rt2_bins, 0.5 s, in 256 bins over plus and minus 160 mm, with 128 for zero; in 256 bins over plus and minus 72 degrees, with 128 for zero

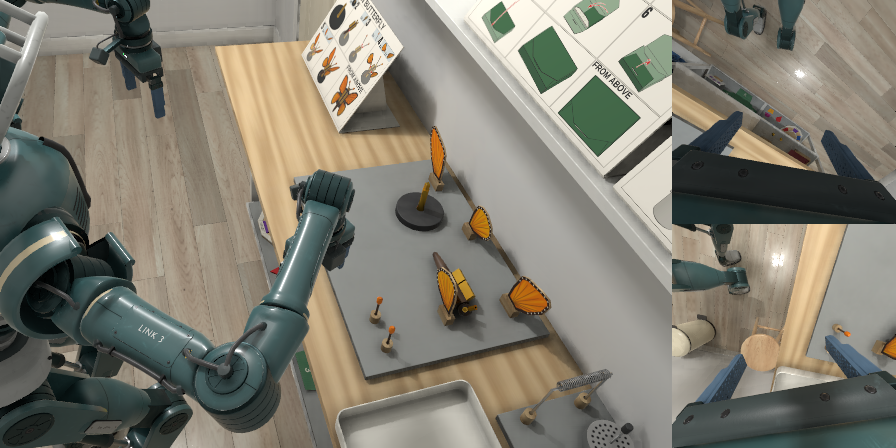R 387 -369 230, -1 5 -100, 100 2 -1, 110. L 380 182 281, 0 0 -100, 0 100 0, 110. Base. Camera -34 -788 1003, 51 46 -73, 75 -66 10

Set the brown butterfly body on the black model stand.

0 130 123 132 124 128 117 0 128 128 128 128 128 128 0 128 128 128
